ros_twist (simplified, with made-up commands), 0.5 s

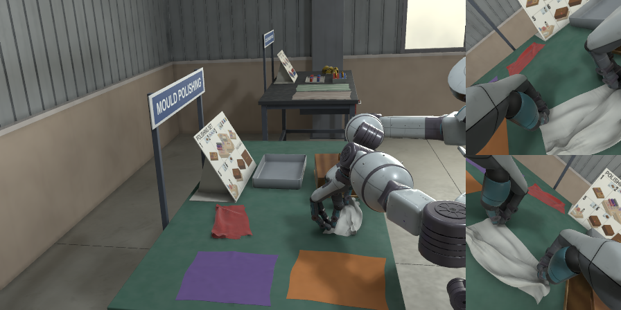R 600 -21 29, -14 -2 -99, 99 8 -14, 0, tips 22 50 154, 30 65 156, 6 63 155. L 642 158 29, -14 2 -99, -98 10 15, 0, tips 21 -51 153, 30 -64 155, 6 -64 154. Base. Camera 627 1549 733, 22 -92 -31, -98 -21 -6

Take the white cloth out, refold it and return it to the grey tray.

right_twist: {linear: {x: 0.000, y: 0.000, z: -0.011}, angular: {x: 0.00, y: 0.00, z: 0.00}}
right_gripper: {position: 0.000}
right_thumb: {thumb_x: 0.005, thumb_y: 0.049, thumb_z: -0.021}
right_index: {index_x: -0.003, index_y: -0.030, index_z: -0.014}
right_middle: {middle_x: 0.002, middle_y: -0.012, middle_z: -0.008}
left_twist: {linear: {x: 0.000, y: 0.000, z: -0.012}, angular: {x: 0.00, y: 0.00, z: 0.00}}
left_gripper: {position: 0.000}
left_thumb: {thumb_x: -0.001, thumb_y: 0.014, thumb_z: 0.005}
left_index: {index_x: 0.002, index_y: -0.006, index_z: 0.003}
left_middle: {middle_x: 0.000, middle_y: -0.003, middle_z: 0.002}
cmd_vel: {linear: {x: 0.000, y: 0.000}, angular: {z: 0.000}}
